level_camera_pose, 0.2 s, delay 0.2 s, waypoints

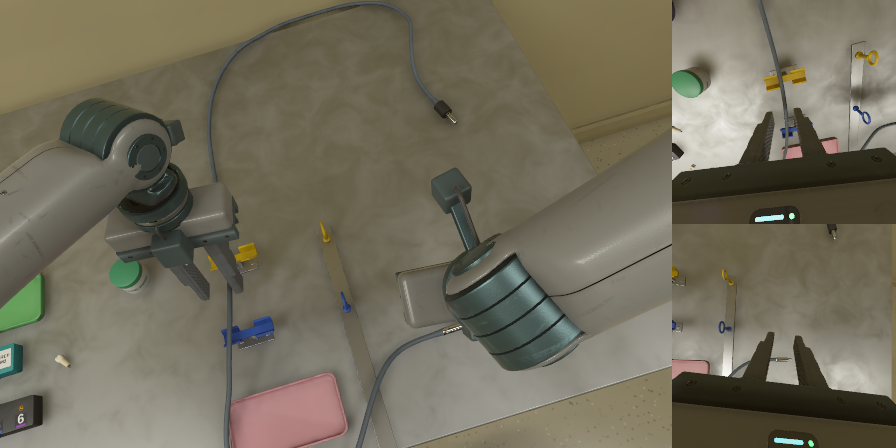R 64 551 180, -6 93 37, 99 -1 17, 33. L -224 583 190, 3 98 -19, 98 0 17, 34. Camera 1521, -11 90 42, 99 12 0
R516638295494593537599499517033 L444646298503598481598500517034

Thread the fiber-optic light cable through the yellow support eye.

R509650284526589538583500444033 L444648297503598480598500517034
